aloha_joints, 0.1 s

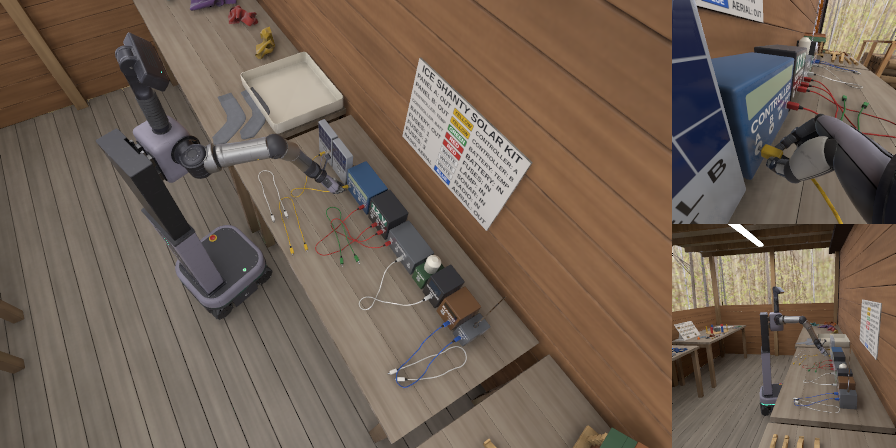R joints 100 34 13 78 52 52 24, 552 -444 849, 65 -22 -72, -32 -95 -1, 3, tips 13 28 104, 14 50 105, 6 37 53, -9 37 47. Torso joints 833. Base. Camera -268 -1168 2340, 38 35 -86, 70 -72 1
[1.744, 0.598, 0.223, 1.360, 0.903, 0.901, 0.415, 0.03, 0.013, 0.028, 0.104, 0.014, 0.050, 0.105, 0.006, 0.037, 0.053, -0.009, 0.037, 0.047, 0.833, 0.000, 0.000, 0.000]

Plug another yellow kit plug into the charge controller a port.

[1.722, 0.584, 0.237, 1.303, 0.933, 0.881, 0.377, 0.00, 0.015, 0.045, 0.098, 0.017, 0.033, 0.098, 0.006, 0.038, 0.053, -0.009, 0.037, 0.047, 0.833, 0.000, 0.000, 0.000]
